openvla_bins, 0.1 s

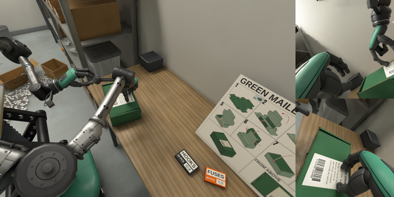R -97 -13 723, 2 71 71, -5 -71 71, 34, tips 15 22 125, 24 72 125, 6 71 125, -10 40 66, -21 39 60. L -272 -90 734, 75 5 66, -45 77 45, 16, tips 15 -31 124, 23 -62 125, 6 -62 125, -10 -40 66, -21 -39 60. Base. Camera 1394, 1 -70 -72

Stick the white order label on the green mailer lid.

127 126 124 128 128 128 93 128 128 128 128 128 128 128 128 128 128 128 128 128 128 128 128 128 128 128 128 128 43 128 128 128 128 128 128 128 128 128 128 128 128 128 128 128 128 128 128
